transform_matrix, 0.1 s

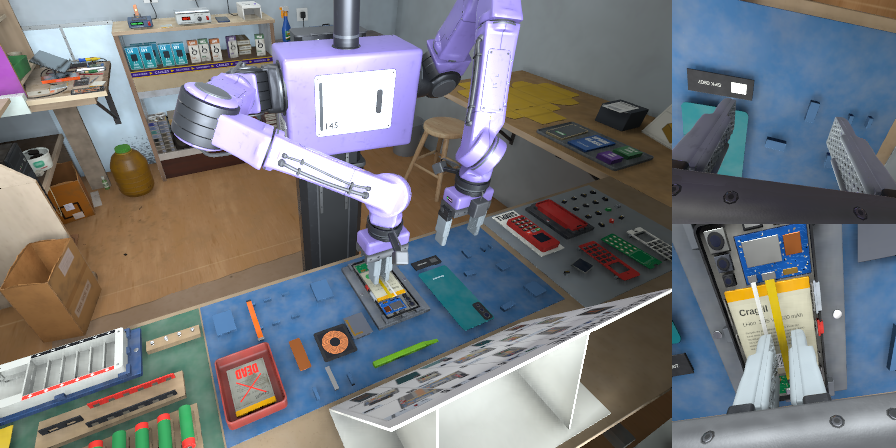R 450 -47 34, 0 0 -100, 13 -99 0, 15. L 413 159 73, 0 -1 -100, -12 99 -1, 82. Base. Camera 954 -294 618, -75 22 -62, 28 96 0
right matrix: 0.992 0.129 -0.003 0.450 0.129 -0.992 -0.003 -0.047 -0.003 0.002 -1.000 0.034; gripper: 0.015
left matrix: -0.992 -0.125 -0.003 0.413 -0.125 0.992 -0.007 0.159 0.004 -0.007 -1.000 0.073; gripper: 0.082
base: 0.000 0.000 0.000

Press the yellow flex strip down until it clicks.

right matrix: 0.992 0.129 -0.003 0.454 0.129 -0.992 -0.003 -0.046 -0.003 0.002 -1.000 0.035; gripper: 0.007
